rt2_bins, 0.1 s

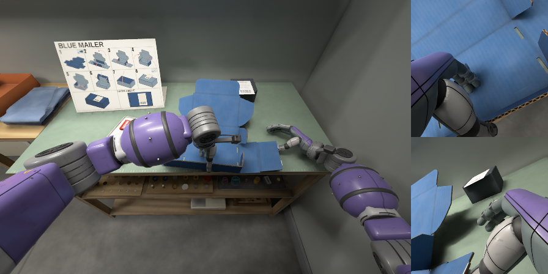R 562 -261 31, 17 90 -40, 98 -12 14, 75, tips 15 2 125, 21 92 125, 4 91 126, -12 92 121. L 448 -10 34, -34 1 -94, -94 3 34, 63, tips 17 -18 125, 21 -96 125, 4 -94 126, -12 -96 122. Base. Head 0 50. Camera 158 0 519, 64 0 -77, 0 -100 0

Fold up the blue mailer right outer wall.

0 128 128 128 128 128 128 56 128 128 128 128 128 128 128 128 128 128 128 128 128 128 128 128 128 128 88 128 128 128 128 128 128 128 128 128 128 128 128 128 128 128 128 128
